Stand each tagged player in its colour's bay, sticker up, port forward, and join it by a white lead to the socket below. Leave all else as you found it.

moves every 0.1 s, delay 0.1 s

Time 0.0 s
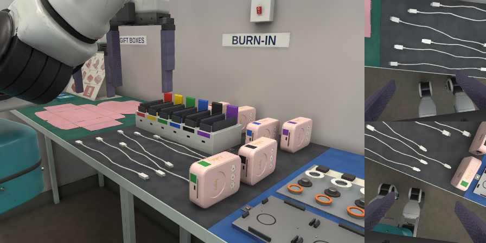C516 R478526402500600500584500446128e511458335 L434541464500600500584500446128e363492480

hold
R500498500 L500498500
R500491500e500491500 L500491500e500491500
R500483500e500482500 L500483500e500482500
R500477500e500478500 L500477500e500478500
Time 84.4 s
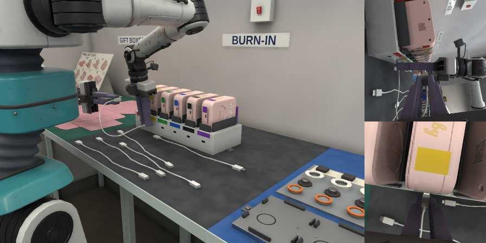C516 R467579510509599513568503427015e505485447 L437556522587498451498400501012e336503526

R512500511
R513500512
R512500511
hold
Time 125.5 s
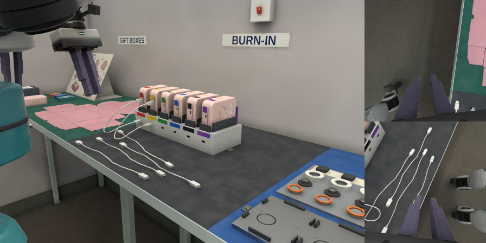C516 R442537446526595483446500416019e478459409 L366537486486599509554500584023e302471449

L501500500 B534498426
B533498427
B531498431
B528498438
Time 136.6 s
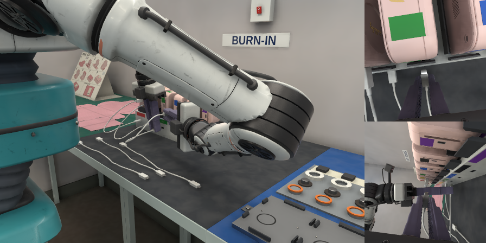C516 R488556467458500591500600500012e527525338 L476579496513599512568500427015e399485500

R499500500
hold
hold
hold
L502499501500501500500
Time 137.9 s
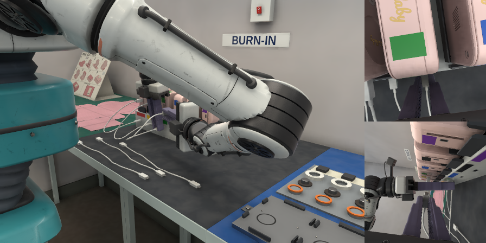C516 R487556467458500591500600500012e527525339 L479579498511599510568500426015e401486499

L513500512
L511500510
hold
hold
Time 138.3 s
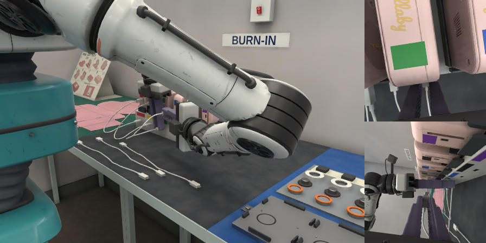C516 R487556467458500591500600500012e527525339 L479579498510599510568500426015e403486499

L506501506
L502501502
L501501501
L500500500501500499511
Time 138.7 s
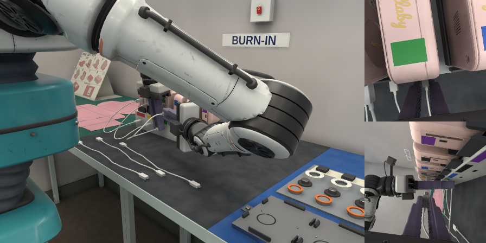C516 R488556467458500591500600500012e527525339 L479579498512599511568500426015e402486499

L500500500
hold
hold
L499498499500500500524
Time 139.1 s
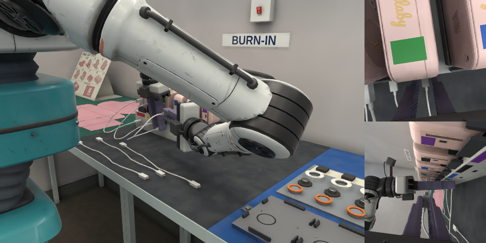C516 R488556467458500591500600500012e527525339 L479579498512599512568500426026e401486500

L498485498
R499500502 L497470498e492483502
R493501514e498502516 L495458498e489476502
R485502528500500501500e496503531 L493452498e487475502
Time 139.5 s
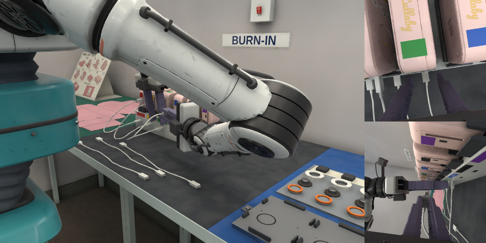C516 R487556468458500591500600500012e527525339 L478570498513598512568500426050e399482500

R480504539e493502543 L492450499e486476501
R479504545e489503547 L491450499e486477500
R483504546 L489450500e485478499
R490504544 L487453502e483480499
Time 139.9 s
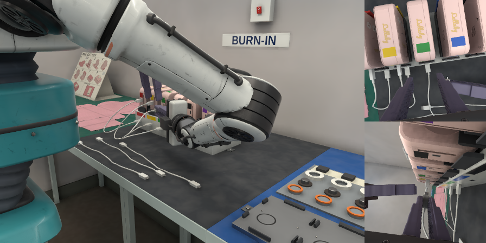C516 R479558486457499590499600501012e524526356 L475548497513598512568500426050e393472501

R500502533499500500500 L486460503
R507501521 L487469504
R508500510 L492483503
L497495501500500500500
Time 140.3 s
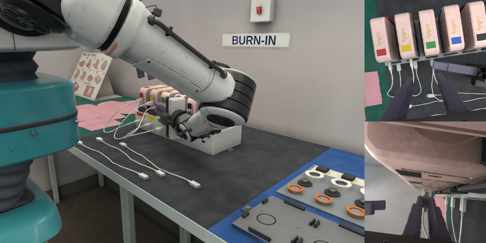C516 R479559499457499590499600500012e519525371 L469532499513598512568500426050e386465500

hold
hold
hold
hold
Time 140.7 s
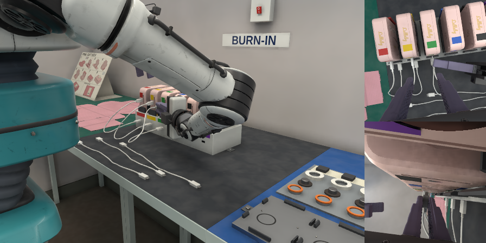C516 R480559499458500591499600500012e519524372 L469532499513598512568500426050e385464500

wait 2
R501501500
R503501502500501499500
R504500504
R504500504500500500500
R505500504
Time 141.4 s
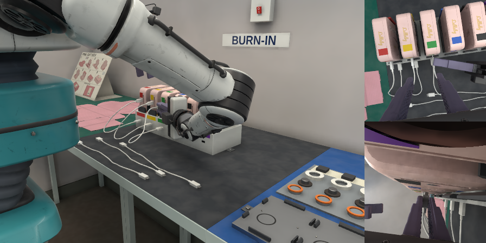C516 R481559500458500591500600500012e518524372 L469532499513598512568500426050e385464500

R508500506
R511500508
R512501510
R512501509 L501501501
